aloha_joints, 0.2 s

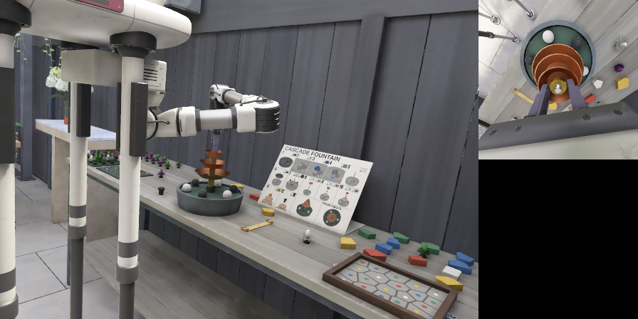R joints 48 97 -76 122 -76 98 -69, 623 96 242, 0 0 -100, 57 82 0, 35. Torso joints 690. Base. Camera -301 -890 446, 73 66 -17, 68 -72 11
[0.837, 1.701, -1.319, 2.126, -1.322, 1.709, -1.208, 0.32, 0.690, 0.000, 0.000, 0.000]

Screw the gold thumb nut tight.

[0.838, 1.714, -1.321, 2.122, -1.313, 1.703, -1.682, 0.32, 0.689, 0.000, 0.000, 0.000]
